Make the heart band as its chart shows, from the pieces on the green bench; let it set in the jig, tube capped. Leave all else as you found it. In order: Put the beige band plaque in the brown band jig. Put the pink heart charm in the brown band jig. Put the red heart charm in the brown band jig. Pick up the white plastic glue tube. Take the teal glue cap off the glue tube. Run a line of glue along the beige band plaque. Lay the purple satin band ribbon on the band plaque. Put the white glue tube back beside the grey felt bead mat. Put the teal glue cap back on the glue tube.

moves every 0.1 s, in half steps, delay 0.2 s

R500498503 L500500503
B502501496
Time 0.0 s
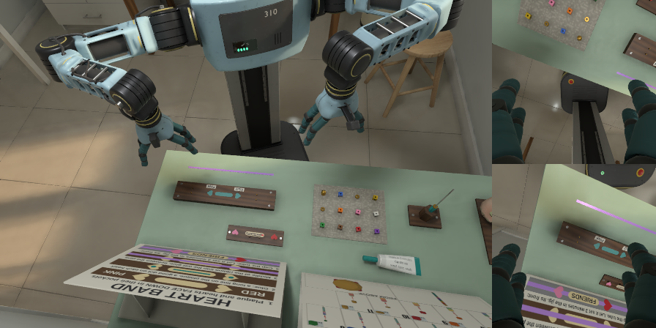C560 R434666356500600500598500522112t519434631i519566631m481566631r481434631e374624402 L537657358500600500402500479111t519566631i519434631m481434631r481566631e596614406

B506502484
B512504469
L501500498 B518507454
B523508443
R503500500 B527509434
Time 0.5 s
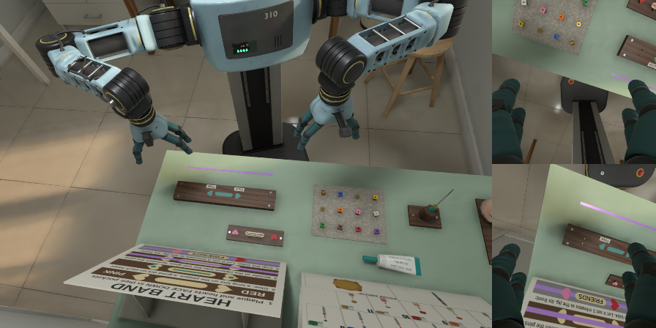C560 R429666357500600500599500515112t519434631i519566631m481566631r481434631e373624405 L532657353500600500401500485111t519566631i519434631m481434631r481566631e594614399

B529509429
B529509427
B528509430
B525509436
B521507446
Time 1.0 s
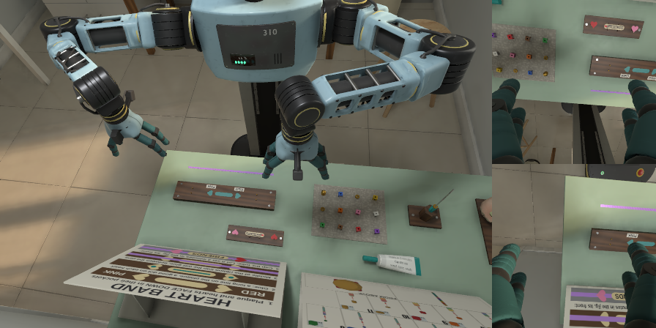C560 R412666361500600501599500490112t519434631i519566631m481566631r481434631e370624422 L511657331500600500401500510111t519566631i519434631m481434631r481566631e583614362

B516506459
B511504474
B505502488
hold
hold
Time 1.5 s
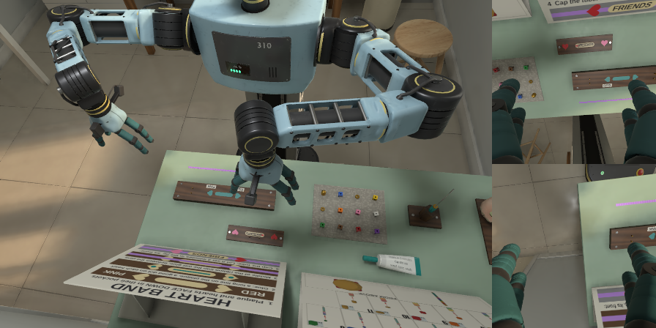C560 R402666366500600500597500474112t519434631i519566631m481566631r481434631e370624435 L495657321500600500403500526111t519566631i519434631m481434631r481566631e569614337

hold
hold
hold
hold
hold
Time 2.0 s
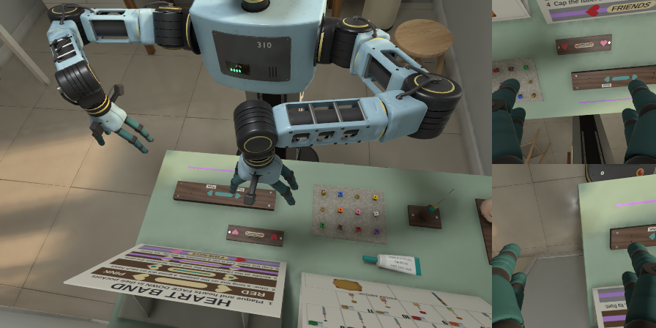C560 R402666366500600500597500474112t519434631i519566631m481566631r481434631e370624435 L495657321500600500403500526111t519566631i519434631m481434631r481566631e569614337

hold
hold
hold
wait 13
R512506494498518478500t500512500i500488500m500488500r500512500 L498512499500482500500t500488500i500512500m500512500r500488500
R527516486498536455500 L493528497500464500500
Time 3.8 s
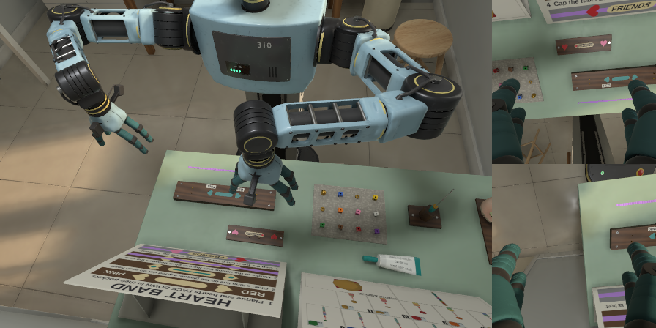C560 R402666366500600500597500474112t519434631i519566631m481566631r481434631e370624435 L495657321500600500403500526111t519566631i519434631m481434631r481566631e569614337

R542526477497548436500t500511499i500489499m500489499r500511499 L487548494500444500500t500489500i500511500m500511500r500489500
R553534469501552429500t500510499i500490499m500490499r500510499 L482562491500430500500t500489499i500510499m500510499r500489499
R563538463506554425500t500512496i500489498m500489498r500511498 L480574489499422502500t500489497i500511499m500511499r500489499
R571542459513554423500t500513489i500488492m500488492r500512492 L479580488499418502500t500489491i500511494m500511494r500489494
R576544456517550421500t500518483i500485486m500485486r500515486 L479582488499418502500t500482482i500513487m500513487r500487486
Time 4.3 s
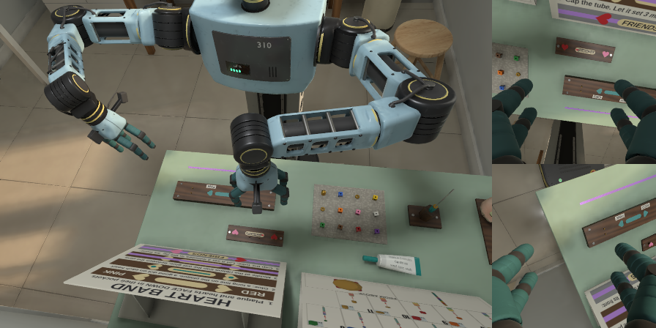C560 R409671362533594496582469452083t519451631i519550631m481550631r481450631e370627437 L493665320501600501400501495082t519548631i519450631m481450631r481550631e567616336

R580546454521548422500t500514485i500484483m500484483r500516483 L476584488500418500500t500485484i500517483m500517483r500484483
R582548455525544420500t500510489i500487486m500487486r500513486 L476586488500418500500t500489488i500514485m500514485r500486485
R583548454530540421500t500508494i500491490m500491490r500509490 L476588488499418502500t500492494i500510489m500510489r500490490
R585550455534536419500t500508498i500492495m500492495r500508495 L479590488497418500500t500492497i500508494m500508494r500491494
R585548455535532421500t500503499i500492497m500492497r500508497e508548427 L479588488497420500500t500497499i500508497m500508497r500492497e467530494
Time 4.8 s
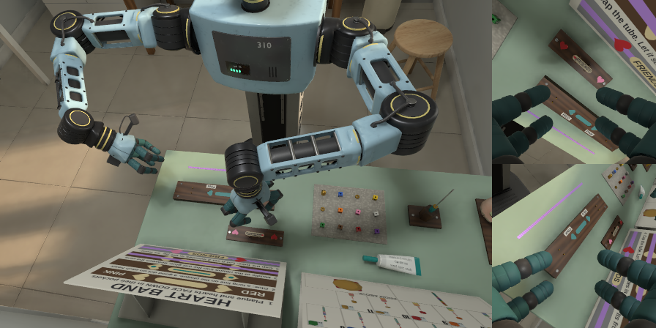C560 R426679353575566490538446424039t519474611i519528613m481528613r481472613e370629434 L487682317501600501419501442039t519527611i519471614m481471614r481529614e563622334

R577544462534524429500t500503500i500497499m500497499r500503499e512578440 L482580491499428502500t500497499i500502498m500502498r500498498
R569536468529518439500t500501499i500499499m500499499r500501499e518606458 L483570492499436502500t500498500i500504499m500504499r500497499
R561530475527514444500t500502499i500500499m500500499r500500499e525620479 L487560494499444502500t500499499i500501499m500501499r500499499
R556526478527512447500i500499500m500499500r500501500e533624485 L488560496499448502500
R553522481527510447500i500499500m500499500r500501500e542622490 L489562494499452502500t500499500i500501500m500501500r500499500
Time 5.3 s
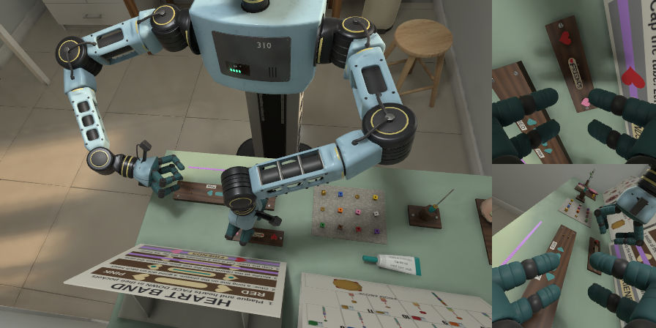C560 R442687345596526487499458409026t519480609i519522609m481522609r481478609e371640421 L483699315500600501458501409025t519520609i519479609m481479609r481521609e557628333

R541516487523506459500e536594493 L493550497499464502500t500500501
R525508494513504474500i500499500m500499500r500501500 L497528497499478502500
R511502499 Li500501500m500501500r500499500
Ri500499500m500499500r500501500
Lt500499500
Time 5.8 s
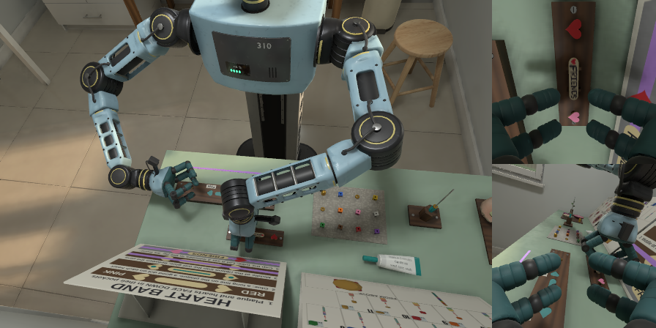C560 R450690341599501485485474405024t519481608i519520609m481520609r481480609e377660419 L481708313500600500484500401023t519520609i519480609m481480609r481520609e553633333

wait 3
R503498503 L503498503
hold
R503498503
R503498503
hold
hold
L502514501t500499500i500501500m500501500r500499500
L502528501t500498499i500503499m500503499r500497499
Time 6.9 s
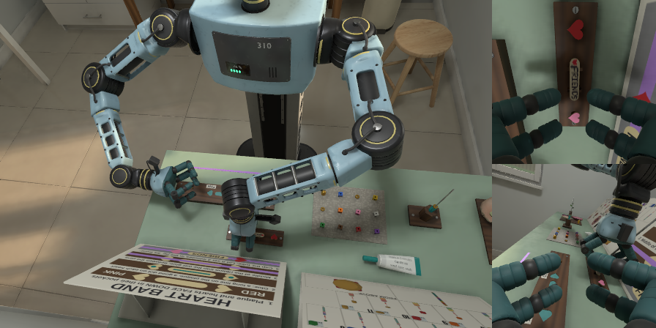C560 R450689341599500484485474405023t519481608i519520609m481520609r481480609e377661419 L481708314500600500484500401022t519519609i519481609m481481609r481520609e553634333

L502538501i500501500m500501500r500499500
L502536501t500498499i500502499m500502499r500498499
L502528501t500499500i500501500m500501500r500499500
L502518501i500502499m500502499r500498499
L502512501t500501501i500499501m500499501r500501501
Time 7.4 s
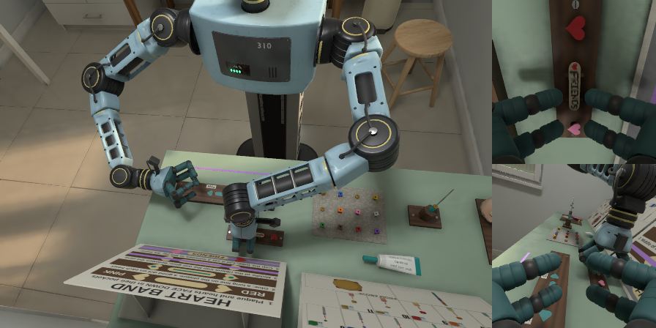C560 R450689341599500484485474405023t519481608i519520609m481520609r481480609e377661419 L481714314500600500484500401018t519517608i519483608m481483608r481518608e552636333

Lt500499500i500502500m500502500r500498500
Lt500500501i500500501m500500501r500500501
hold
hold
hold
Lt500494499i500505500m500505500r500495500
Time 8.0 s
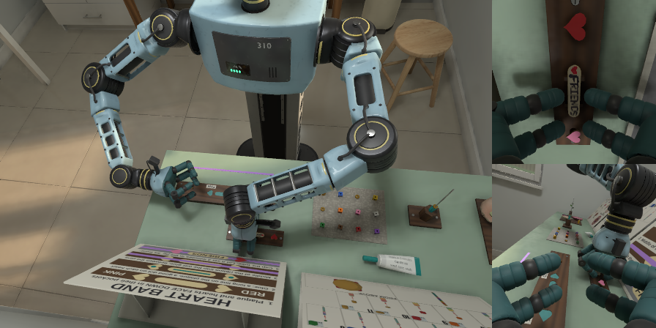C560 R450689342599500484485474405023t519481608i519520609m481520609r481480609e377661419 L481716314500600500484500401017t519517610i519484609m481484609r481517609e552637333

hold
Lt500495500i500505500m500505500r500495500
Lt500495500i500505500m500505500r500495500
Lt500495500i500505500m500505500r500495500
Lt500501500i500499500m500505500r500495500
Lt500502500i500499500m500505500r500495500
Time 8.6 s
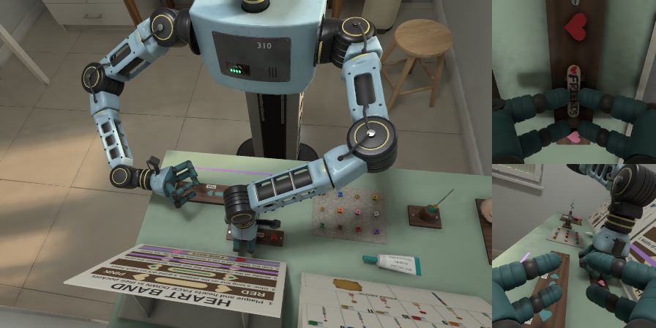C560 R450689342599500484485474405023t519481608i519520609m481520609r481480609e377661419 L481716314500600500484500401004t519509609i519489609m481490609r481510609e552637333

Lt500499499i500502499m500501499r500499499
Lt500497499i500504498m500501498r500499498
hold
Li500503499
hold
hold
L502500501
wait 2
L502498501
R504498501t500501500i500498499m500498499r500502499 L502496501
R508498499t500500501i500500501m500500501r500500501 L502494501
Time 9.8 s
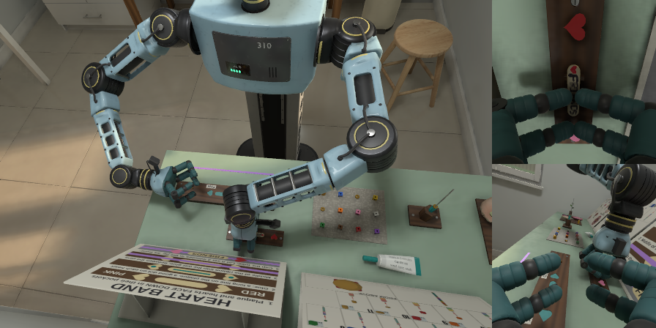C560 R450689342599500484485474405023t519481608i519520609m481520609r481480609e377661419 L481716313500600500484500401001t519508609i519490609m481493608r481507608e552637333

R513498500t500501500i500498499m500498499r500502499e507514501 L502490501
R513500500t500500501i500500501m500500501r500500501e509516502 L503486503
R514500501t500502499i500498499m500498499r500502499e510518500 L502476504
R513500500t500501500i500500501m500500501r500500501e508514499 L501466506500498500500
R516498500t500502499i500498499m500498499r500502499e508514499 L500456510502486507500
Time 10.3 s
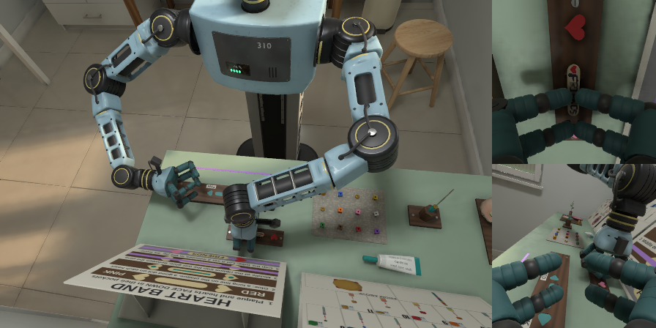C560 R452689341599500484485474405021t519481609i519519609m481519609r481481609e378662419 L481714314500600500484500401001t519508609i519491609m481493608r481507608e552637333

R516498500t500500501i500500501m500500501r500500501e508516499 L500454516505470517500
R517498498e508516499 L499458520508452525500
R518498499e510516498 L501466521512442530500
R520498498e511516499 L499470520515438533500
R521500499e511516499 L499476520519438533500
